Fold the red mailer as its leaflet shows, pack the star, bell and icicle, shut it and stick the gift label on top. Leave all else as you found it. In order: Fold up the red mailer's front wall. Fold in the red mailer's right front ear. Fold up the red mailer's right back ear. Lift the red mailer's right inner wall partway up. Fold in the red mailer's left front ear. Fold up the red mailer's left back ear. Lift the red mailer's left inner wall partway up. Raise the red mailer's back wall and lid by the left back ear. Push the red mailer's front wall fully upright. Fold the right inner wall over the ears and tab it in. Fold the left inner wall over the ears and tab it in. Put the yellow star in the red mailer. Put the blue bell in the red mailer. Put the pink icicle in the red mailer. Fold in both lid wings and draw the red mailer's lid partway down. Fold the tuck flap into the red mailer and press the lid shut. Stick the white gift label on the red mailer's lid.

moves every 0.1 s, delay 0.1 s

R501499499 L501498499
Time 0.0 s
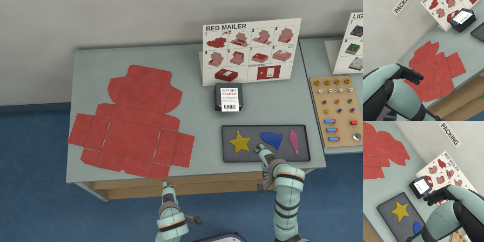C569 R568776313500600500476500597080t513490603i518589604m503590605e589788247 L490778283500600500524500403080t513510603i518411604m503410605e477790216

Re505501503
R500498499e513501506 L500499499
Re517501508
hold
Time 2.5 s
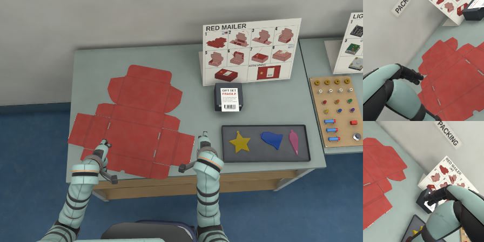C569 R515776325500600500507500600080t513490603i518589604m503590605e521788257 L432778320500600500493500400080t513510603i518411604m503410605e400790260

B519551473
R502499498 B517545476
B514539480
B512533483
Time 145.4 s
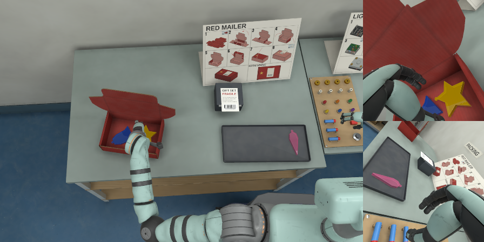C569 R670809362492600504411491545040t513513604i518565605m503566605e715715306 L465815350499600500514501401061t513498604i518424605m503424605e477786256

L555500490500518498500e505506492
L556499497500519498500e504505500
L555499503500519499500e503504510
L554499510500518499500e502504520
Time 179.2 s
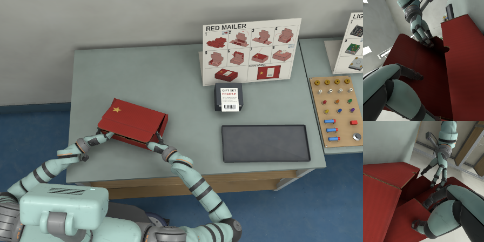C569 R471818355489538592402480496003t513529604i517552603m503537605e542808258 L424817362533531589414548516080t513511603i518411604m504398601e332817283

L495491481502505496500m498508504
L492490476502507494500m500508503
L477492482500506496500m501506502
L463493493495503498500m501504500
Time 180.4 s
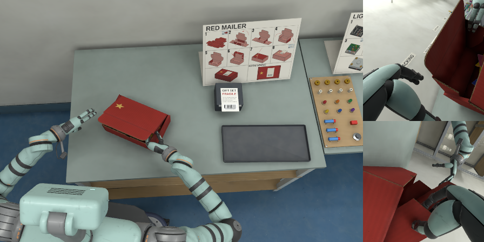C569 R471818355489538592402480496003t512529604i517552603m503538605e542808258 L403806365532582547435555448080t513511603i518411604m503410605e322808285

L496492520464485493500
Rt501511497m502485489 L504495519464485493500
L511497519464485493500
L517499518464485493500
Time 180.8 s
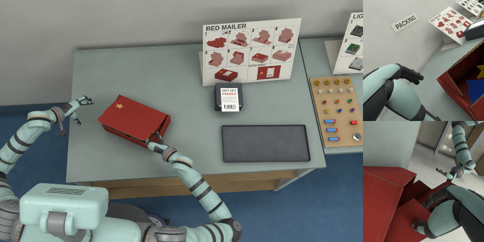C569 R471818355489538592402480496003t513529604i517552603m503538605e542808258 L403804373536593504455521413080t513511603i518411604m503410605e325799303

L519500517464485493500e525481537
L519501517465485492500e528483532
Re500499501 L520502517465485492500e529483529
L523503515465485493500e531485527
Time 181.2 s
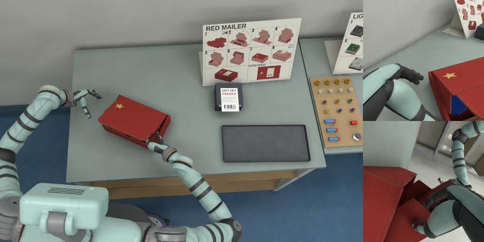C569 R471818355489538592402480496003t513529604i517552603m504538605e542808258 L412805380550579465476473407080t513511603i518411604m503410605e335790320

L533505511472488494500
L544506506480491496500
L550507500489495498500
L551508496
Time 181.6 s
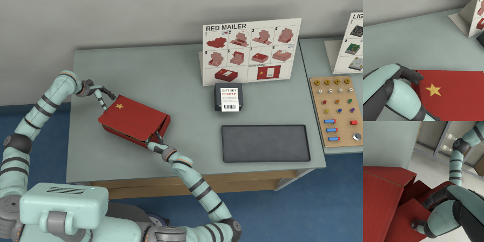C569 R471818355489538592402480496003t513529604i517552603m504538605e542808258 L429807384562557446487440421080t513511603i518411604m503410605e350785331

L549507495
L544506495
L528503496
hold
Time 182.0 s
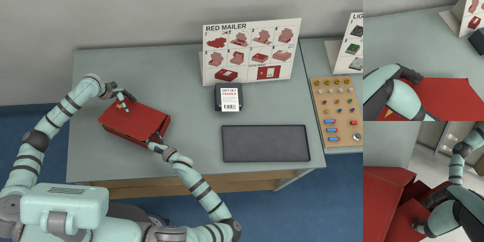C569 R471818355489538592402480496003t513529604i517552603m504538605e542808258 L449811382562556446487439422080t513511603i518411604m503410605e366785334

hold
hold
L499499499
hold
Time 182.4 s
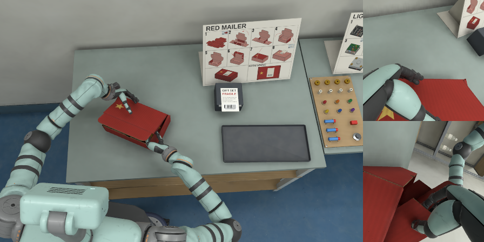C569 R471818355489538592402480496003t513529604i517552603m504538605e542808258 L450811382563556446487440421080t513511603i518411604m503410605e368786334

hold
L498498499
hold
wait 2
L509504506499507500500
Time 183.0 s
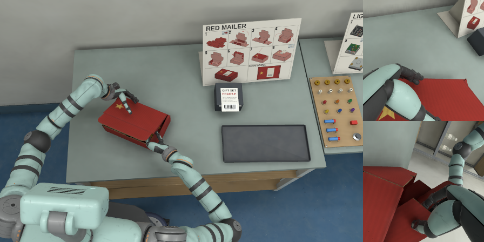C569 R471818355489538592402480496003t513529604i517552603m504538605e542808258 L449811382563556446487440421080t513511603i518411604m503410605e367786334

L518510512499515500500
L522512514499518500500
L516513508500514500500
L506516498
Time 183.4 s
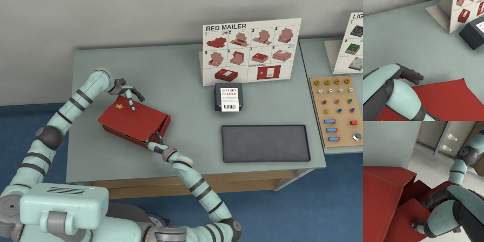C569 R471818355489538592402480496003t513529604i517552603m504538605e542808258 L456815387550555433471438427080t513511603i518411604m503410605e388776336

L499515495501501500500
L496512495
L498507496500500500500
L499502497
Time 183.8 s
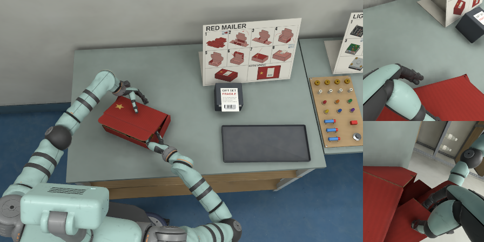C569 R471818355489538592402480496003t513529604i517552603m504538605e542808258 L456822386548555432469439428080t513511603i518411604m503410605e388779335

L499499498
hold
hold
hold
hold
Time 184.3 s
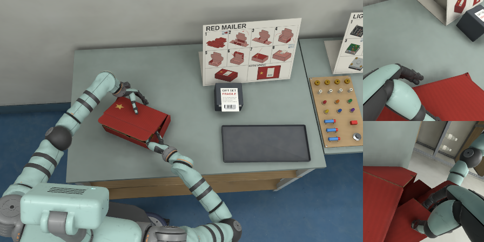C569 R471818355489538592402480496003t513529604i517552603m504538605e542808258 L456823386548555432469438428080t513511603i518411604m503410605e389779335

L498497498
L498497497
hold
hold
hold
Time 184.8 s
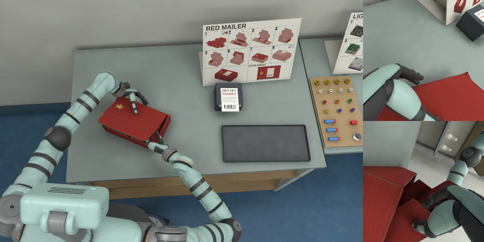C569 R471818355489538592402480496003t513529604i517552603m504538605e542808258 L456823386548555432469438428080t513511603i518411604m503410605e388780335

Rt500505499m501492495
Rt500499500m500499500
Ri500501500m500501500
Rt500498500i500502500m500502500
Rt500498500i500503500m500502499
Rt500498500i500504500m500503499
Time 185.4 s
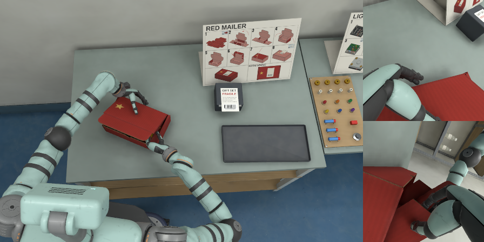C569 R471818355489538592402479496007t513526604i517553603m503540606e542808258 L456822385548555432469438428080t513511603i518411604m503410605e388779335

Rt500498499i500501500
Ri500499500
Rt501499500i500497500
Rt501500500i500496500
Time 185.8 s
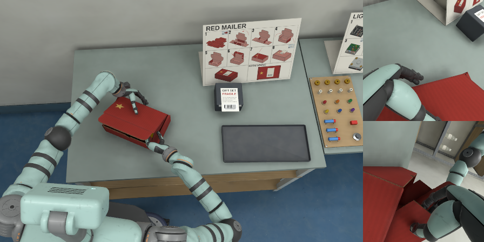C569 R471818355489538592402479496012t513524604i517555603m503542605e542808258 L456822386548555432469438428080t513511603i518411604m503410605e388779335

R498497497501499500500i500496500 Lt499499500
R495495492502498500500i500495500
R493492485503496501500t501502500
R491490479505493503500
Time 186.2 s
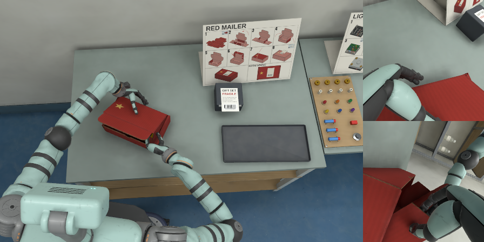C569 R470817353486536592402479494011t513523604i517550604m503543605e543807257 L456822386548555432469438428080t513511603i518411604m503410605e388779335

R501490475504492504500
R519492473499495504500t500503500
R527493480493500503500i500501500m500501500e534437502
R514490492489503503500t499501500i500503501m500507500e503498484 Lt499498500
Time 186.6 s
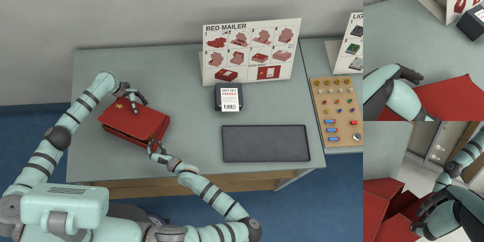C569 R474814342477534591404474486008t514525604i517548603m503543605e556790257 L456822386548555432469438428080t513511603i518411604m503410605e388779335

R506488500487506503500i500504501m500511500e477549469
R509489502486508502500e474547476 Lt499497500
R510490504486509502500i501503501e484524493
R508489506483510503500e491511507 Lt498497501
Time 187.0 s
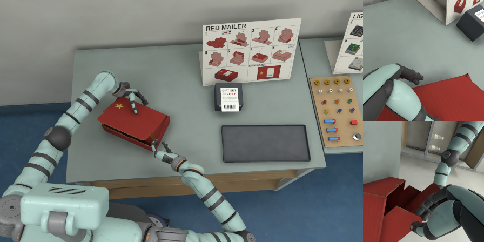C569 R479810342484551584405469501014t513526604i517552604m503553605e552798248 L456822385548555432469438428080t514510603i518411604m503410605e388779335

R512483508474515505500t500499500e498500522 Lt498496501
R516477510466519506500e508484537 Lt498495501
R517476511462521506500e514466547 Lt499494501
R513477509462521507500 Lt498494501
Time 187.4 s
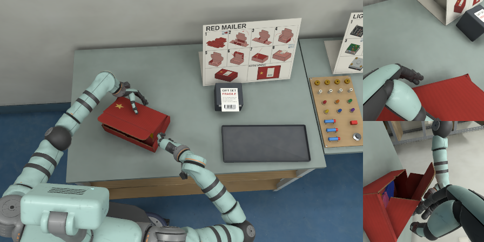C569 R486804345496581558412470536016t513525604i518553605m503554605e552797256 L456822385548555432469438428080t514509603i518411604m503410605e388779335

R502477502462521507500
R489479494462520507500 Lt498498500
R475480485464520506500
R464482479466519506500 Lt497499500
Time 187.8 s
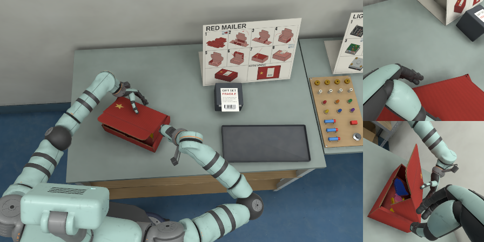C569 R483795342496600498434498575016t513525604i518553605m503554605e555772281 L456822386548555432469438428080t514507603i518411604m503410605e388779335

R458484478468517506500
R454487481473514506500 Lt497498500
R450491489482510504500e472493539
R448495497490506502500e466500539
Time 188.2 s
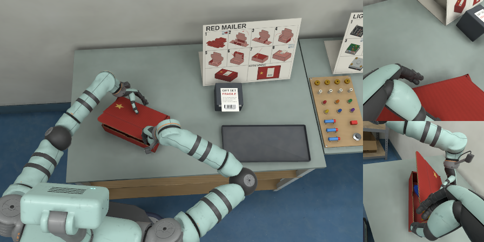C569 R466790334485592464449524583016t513525604i518553605m503554605e549764294 L456822386548555432469438428080t514507603i518411604m503410605e388779335

R447498503495503501500
R449500505
R454500505
R463500503
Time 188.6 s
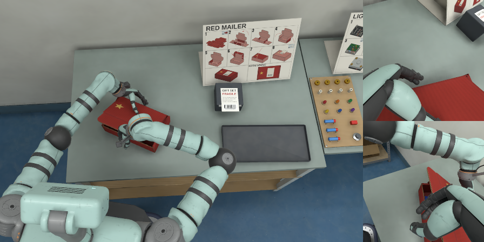C569 R441790335484589458452530583016t513525604i518553605m503554605e529762313 L456822386548555432469438428080t514507603i518411604m503410605e388780335

R480500501 Lt496498500
hold
R500498499
hold
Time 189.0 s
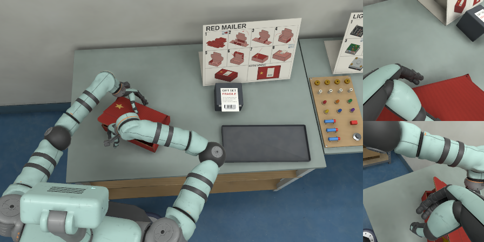C569 R437790336483589459452529583016t513525604i518553605m503554605e525762315 L456822386548555432469438428080t513506603i518411604m503410605e388779335

hold
hold
R499499499
hold
R499498499
hold
hold
R499499499
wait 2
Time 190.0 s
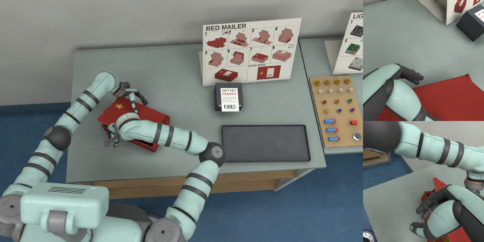C569 R436790336483589459452529583016t513525604i518553605m503554605e525762315 L456822386548555432469438428080t513506603i518411604m503410605e388779335

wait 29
R502505508499501501500
R504511517498501502500e498517497 Lt496498500
R504511515
R502509507
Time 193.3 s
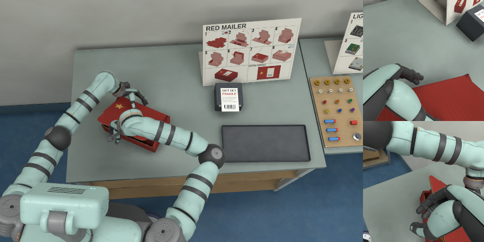C569 R437793341481588457452530583016t513525604i518553605m503554605e525765315 L456822386548555432469438428080t513506603i518411604m503410605e388779335

R500513499504497500500 L499499497502501499500
R499520495508494500500 L499500496504502499500
R499525495511492500500 Lt497500500
R501528498513491498500m499504501 L499499498
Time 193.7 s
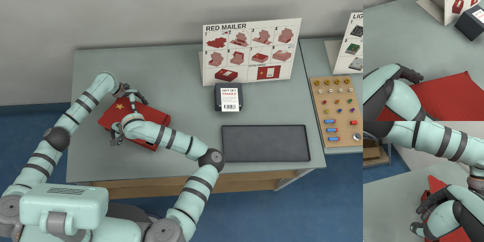C569 R437801340483591463447523581014t513525604i518553605m504551604e525772313 L456823385548557433467441426080t512504603i518411604m504409605e387780335

R503528501516490496500m499505502 L499499498501500500500t500502501m499503501
R504526504519490494500m499506502 Lt502504501m498507502
R506522508521490492500m499508502 Lt503505500m497511503
R509519513521490491500m499509502e501519490 Li499505502m497514504
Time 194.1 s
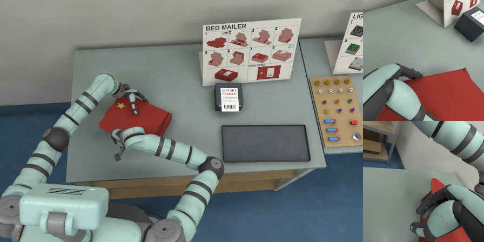C569 R438813341495599490433504574014t513525604i518553605m505549604e526783307 L456822385548558434467443425080t512508604i520405602m507399602e386781335

R512515519519490491500m498509503 Li498508503m496518505
R513511523516490491500m497510503 Li497510504m496521505
R513509523512489493500 Li497510504m495522505
R511508518509491495500m496508502 Lt491494502i498508503m496521503
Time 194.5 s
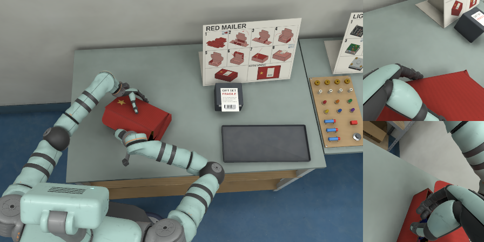C569 R443819350506599514420496560017t513525604i518553605m505555606e527787304 L456822386548557433466441426080t522519600i518411604m505406605e386780335

R500504498505499497500 Lt490490504m496519502
R489500477502507500500m497502500 Lt488489504i500499500
R484493468501511503500m498500499 Lt489489503i501495498m499511500
R484486469499512503500m499498499 Lt491491502m500506500
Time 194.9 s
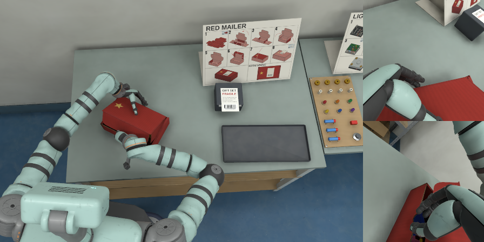C569 R440820344508598519424493565019t513525604i518553605m501560607e525791303 L456823385547557433467441426080t512511603i517415605m501420606e386781335

R489474479497510503500m499497499 Lm500503500
R494466489497507503500m500496499 Lm500499500
R497476495498504501500m502496499 Lt497496501i500499500m501498500
Lt498497500m501496499
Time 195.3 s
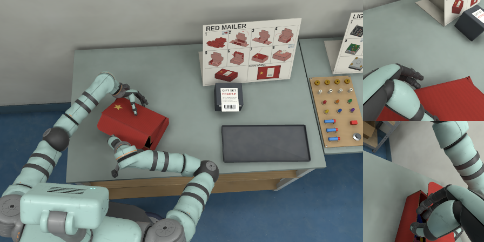C569 R437810338506599515432493573017t513525604i518553605m501556605e522789307 L456823385547557433467441426080t509508604i518411604m501420606e386781335

Rm502498500 Lt499498500m502493499
Lt500498500m502492499
Lt500499500
R500498502
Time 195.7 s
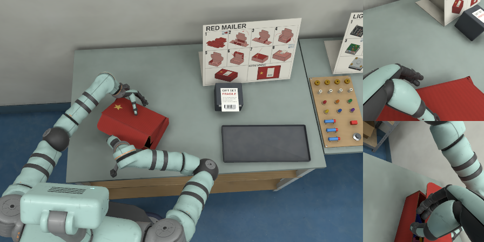C569 R437809338506599514432494573016t513525604i518553605m503554605e521788308 L456823385547558433467441426080t510508603i518411604m503412605e386781335

R503495516499504501500 L500498497500502500500t501500500
R506493529497507502500 L500498497500504500500t501501500
R505499523498503501500
R504506511501497500500 L500499498t500503499
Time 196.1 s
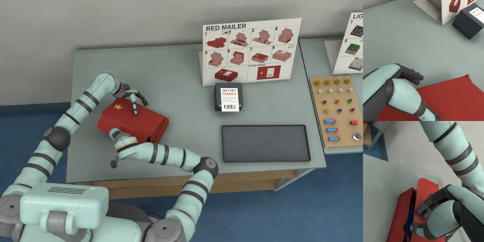C569 R439808347505599511436495577016t513525604i518553605m503553605e521786309 L456823385545557432465441427080t512508603i518411604m504411605e387780335

R506513508503491497500 L500498497t500503499
R508517512505487495500 Lt500504498
R510517515506486495500m500503501 L499499498501500500500t500505498
R510516515506487494500 L499500499502501499500t499506497
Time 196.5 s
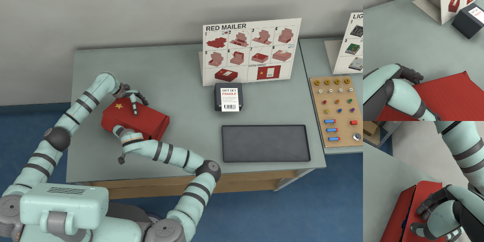C569 R441814351508598517426494567015t513525604i518553605m504551604e523788307 L456823384545558432465441427080t512511602i518411604m504410605e387780335

R506515510506492494500m500504502 L499500498505501499500
R502514503507497496500m500504502 L498501496507501499500t500501500
R499513498508499496500m499504502 L498501495508501498500t501496502m498503501
R498512497508500496500m499505502 L498502495509501498500t501495503m498504501
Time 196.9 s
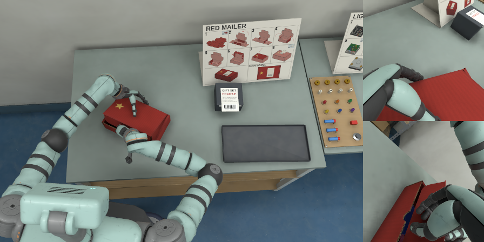C569 R444820355513595528419494558015t513525604i518553605m504552605e525790304 L456823384545563436462448423080t512515601i518411604m505407604e384783334

R498513497509500496500 L498503495511502497500m498505501
R498512497509500496500 L498503495511502497500t500495502m498506501
R499507498505501497500m499505502 L499502496507500498500
R499501499502501499500m499505502 Lt499494502m498506501
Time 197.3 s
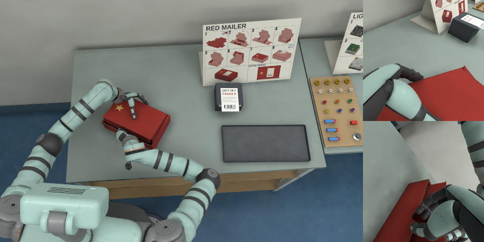C569 R443826354519590539418492557016t513525604i518553605m504553605e523796300 L456825383546570446459463417080t514514602i518411604m504408605e376790332

L499501497t498493502m498507501
R500498500
Lt498492502m499508501
Lm499509502
Lt497492502
Lt497492502m499510502
Lt496492503i500501501
Lm499511502
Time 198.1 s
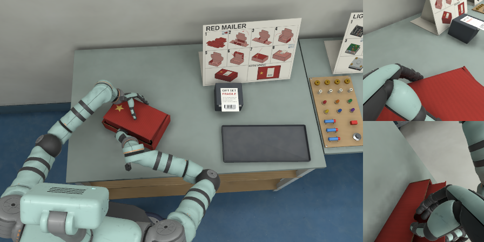C569 R443826354519590540418492557016t513525604i518553605m503554606e523797300 L456825383547570446459463417080t514512603i518410604m503408605e376790331

Lt496491503
R498496496 L499501499t496492502
R494492488 L500502500502500500500t495492502i501501500m499512501
R492485484m499504500 L500502500504500499500m499511501
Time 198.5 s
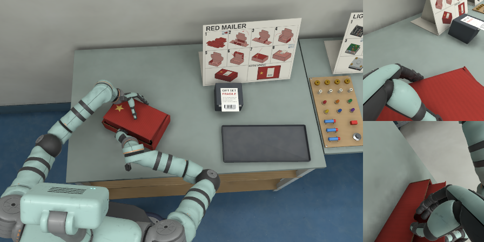C569 R443826353519590540418492557016t513525604i518553605m503554606e523797300 L456825383547570446459463417080t514510603i518412604m503409605e376790332

R493477487m500499499 L500502498505500498500i500498499
R495479492m501497498 L499502497507500498500m500505501
R498489496 L498504496510501497500t496495501m500504501
L498505496512501496500m500503501
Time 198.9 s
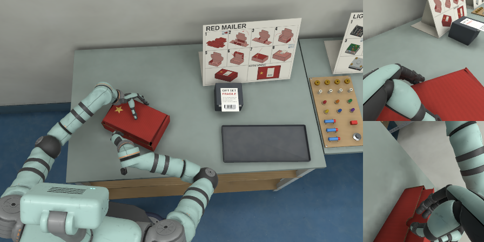C569 R440819348519590540418492557017t513525604i518553605m503556606e521796302 L456826384548573451458470414080t513509604i518415606m503415606e375792330

Rm500499500 L499505496512500496500t496496501m500502500
L499505497511500496500t495497500m500501500
L499505497510500496500t496498500m500499500
L499503497508500496500t496499500m500498500
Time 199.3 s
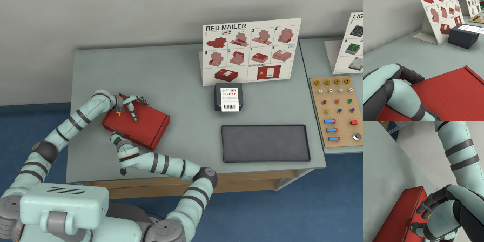C569 R440818348519590540418492557016t513525604i518553605m504554605e521796302 L456828383553577465456489411080t513508604i518415605m503415606e369800325

Lm500497499
R500499499 Lt494499500m500496499
L501504498
Lt492500499
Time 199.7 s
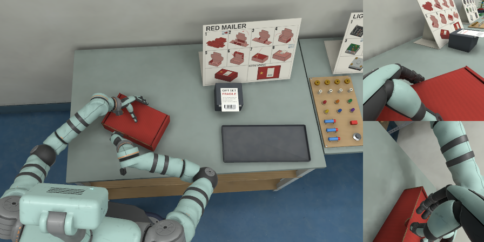C569 R440818348519590540418492557016t513525604i518553605m504554605e521796302 L455828383554578468456494410080t515509604i518414605m503412605e368800325

hold
hold
Lt491500499
R500496499 L500501498t491500499
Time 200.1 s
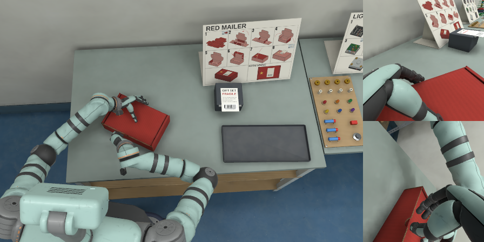C569 R440818348519590540418492557016t513525604i518553605m504554605e521796302 L455828383554577468456494410080t515509604i518414605m503411605e369800325

R500483499 L500488498
R500469500 L500472498t491501499
R500465499 L500465498t499501500
R499468498 L500468498t505501500
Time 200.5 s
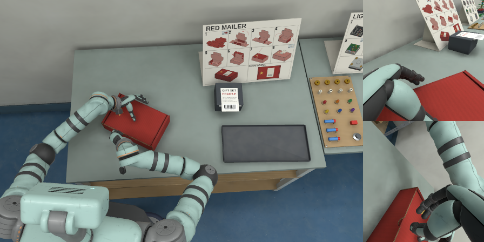C569 R440812348519590540418492557016t513525604i518553605m504554605e521793305 L455823383554578469456494410080t507509603i518414605m503411605e367799326

R499481499 L500480499t506501501
R500493499
L500498499
Lt501500500
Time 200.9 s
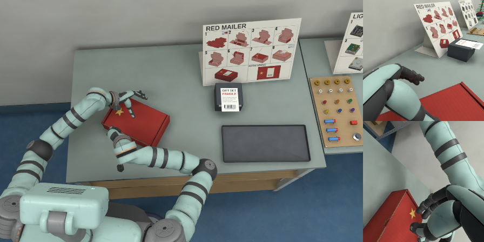C569 R440803348519590540418492557016t513525604i518553605m504554605e520788308 L455814383555578469456495410080t512511603i518414605m503411605e366796328

hold
hold
L500499499
hold
L501499499
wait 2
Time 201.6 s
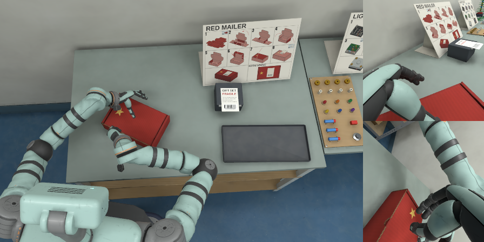C569 R440803348519590540418492557016t513525604i518553605m504554605e520788308 L456814383555578469456495410080t512511603i518414605m503411605e367796328

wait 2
L500498499
R500498499 L500497499
Re499502505 Le501504503
R500497499e499505509 Le499509506
Re498507511 L499498499e498511508
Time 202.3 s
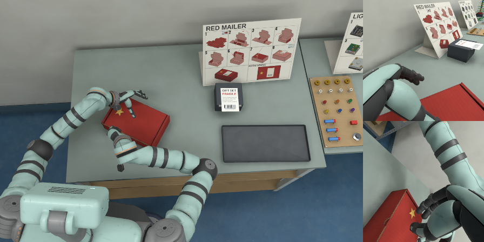C569 R440803348519590540418492557016t513525604i518553605m504554605e520789310 L456814383555578469456495410080t512511603i518413605m503411605e366798329

Re498507512 Le498510509
Re498507514 Le498512511
Re497508517 Le498514513
Re497507518 L500496499e498515514
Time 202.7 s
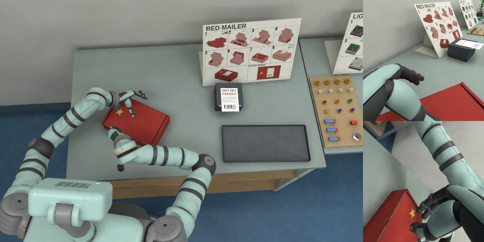C569 R440803348519590540418492557016t513525604i518553605m504554605e520792314 L456814383555578469456495410080t512511603i518413605m503411605e365802332

Re497506519 Le499515514
Re497505519 L500497499e499515515
Re497504520 Le499515515
Re497502519 Le500514516
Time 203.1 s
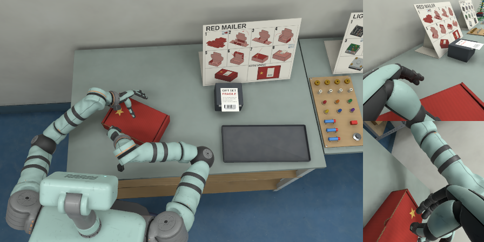C569 R440803348519590540418492557016t513525604i518553605m504554605e518795322 L456814383555578469456495410080t512511603i518413605m503411605e364808338

Re497501518 Le500513515
R499498498e498501515 L500498499e501512514
Re498501513 Le501511512
R500499499e499501510 L500499498e501509510
